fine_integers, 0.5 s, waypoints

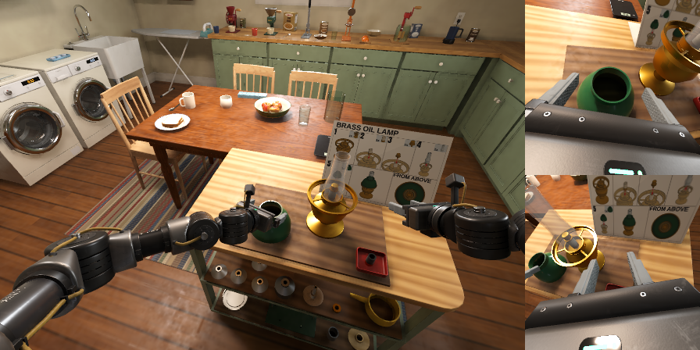R 571 -361 249, 82 10 -57, 12 -99 0, 50. L 659 -1 124, 74 -41 -53, -48 -88 0, 110. Camera 134 2 725, 76 2 -65, 2 -100 0
57091,-36089,24922,-27330,-1701,-14298,4990,65905,-71,12433,24743,-6381,13701,11000

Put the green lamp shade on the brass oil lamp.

57169,-36091,24894,-27325,-1704,-14295,4990,67916,-1255,9945,24793,-6294,13725,11000
